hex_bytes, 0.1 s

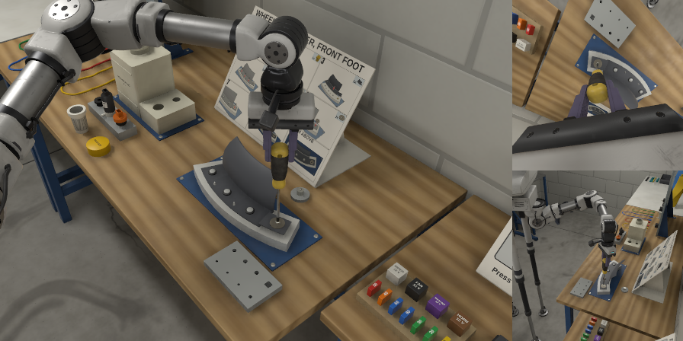R 41 589 721, 0 100 1, -100 0 4, 31. Base. Camera 814, 0 66 75, 100 0 0

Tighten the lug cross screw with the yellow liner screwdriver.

8008008007FC802AC8CD2800800800
